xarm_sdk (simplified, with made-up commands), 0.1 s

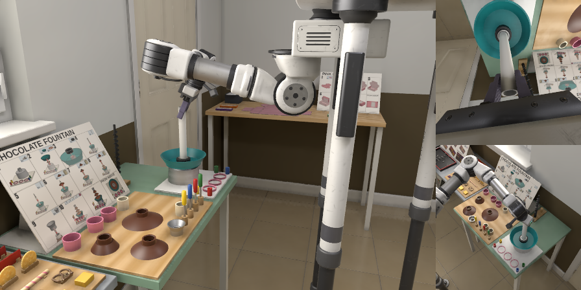R 670 -300 279, 41 5 -91, -13 99 0, 27. Base. Camera 176 947 562, 26 -92 -29, -96 -27 0
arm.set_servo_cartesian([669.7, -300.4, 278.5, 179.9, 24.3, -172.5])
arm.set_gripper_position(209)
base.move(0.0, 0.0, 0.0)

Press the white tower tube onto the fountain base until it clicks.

arm.set_servo_cartesian([669.0, -299.7, 268.5, 180.0, 24.4, -172.5])
arm.set_gripper_position(110)
